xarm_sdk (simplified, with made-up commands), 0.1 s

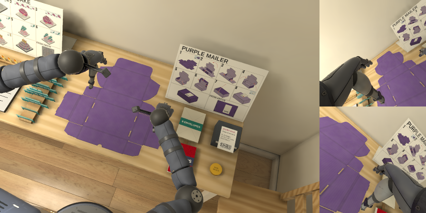R 639 -210 112, -11 0 -99, 99 0 -11, 96, tips 15 -12 123, 21 106 124, 4 106 125, -13 107 122, -28 104 102. L 621 47 378, -2 0 -100, -100 0 2, 96, tips 15 12 123, 21 -106 124, 4 -106 125, -13 -107 122, -28 -104 102. Base. Camera 130 -278 1265, 44 6 -89, 31 -95 9
right.set_servo_cartesian([638.6, -210.1, 111.7, -173.9, 0.0, 90.2])
right.set_gripper_position(850)
right.move_thumb(14.9, -12.0, 123.1)
right.move_index(21.1, 105.7, 124.2)
right.move_middle(4.0, 106.3, 125.3)
right.move_ring(-12.5, 106.7, 121.6)
right.move_little(-28.2, 104.4, 102.2)
left.set_servo_cartesian([620.9, 46.7, 377.7, 179.0, -0.2, -89.9])
left.set_gripper_position(850)
left.move_thumb(15.1, 12.0, 123.1)
left.move_index(21.1, -105.7, 124.2)
left.move_middle(4.0, -106.2, 125.3)
left.move_ring(-12.5, -106.9, 121.5)
left.move_little(-28.1, -104.4, 102.2)
base.move(0.0, 0.0, 0.0)

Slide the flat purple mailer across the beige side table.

right.set_servo_cartesian([638.4, -210.7, 101.9, -173.9, 0.1, 90.2])
left.set_servo_cartesian([624.1, 83.4, 311.3, 178.0, 0.1, -89.9])
